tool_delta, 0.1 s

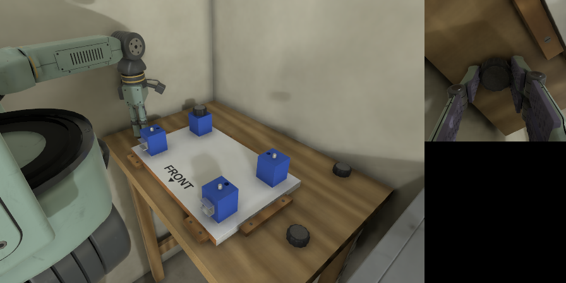R -225 388 693, 0 100 0, 4 0 -100, 38. Base. Camera 410, -1 54 84, 100 2 0

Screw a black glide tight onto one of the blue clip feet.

R500501498500500497490 B500500500
